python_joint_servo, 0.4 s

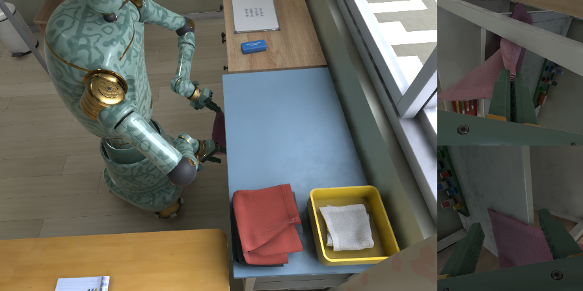R joints 66 33 -123 104 8 -86 53, 443 -151 565, 74 6 -67, -67 -8 -74, 64. L joints 59 30 -108 114 16 -94 39, 426 77 620, 71 -12 -70, 69 -11 72, 3. Torso joints 196. Base. Camera 466 -836 1695, -3 55 -83, 100 -4 -6
right.servo_j([1.147, 0.570, -2.148, 1.821, 0.134, -1.495, 0.925])
right.gripper.move(0.064)
left.servo_j([1.022, 0.528, -1.876, 1.992, 0.273, -1.648, 0.674])
left.gripper.move(0.003)
torso.move(0.196)
base.move(0.000, 0.000, 0.000)

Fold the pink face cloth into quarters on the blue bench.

right.servo_j([1.005, 0.629, -2.213, 1.759, -0.317, -1.424, 0.973])
left.servo_j([1.024, 0.529, -1.875, 1.995, 0.277, -1.650, 0.671])
left.gripper.move(0.001)
